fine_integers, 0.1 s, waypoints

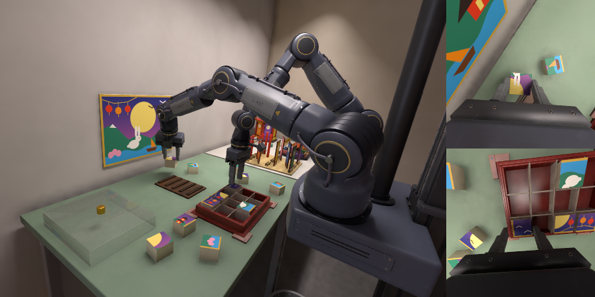R 401 38 75, 0 0 -100, -6 100 0, 53. L 716 76 86, 19 -29 -94, -85 -53 -1, 45. Base. Camera 27 704 404, 53 -80 -27, -81 -58 10
40060,3766,7471,911,-31375,-44,5338,71571,7564,8562,25763,-14216,4629,4536,0,0,0

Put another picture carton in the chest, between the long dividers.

38714,1925,8860,899,-31390,-39,5338,66649,8478,11068,23274,-17352,4164,4277,-36,-18,1
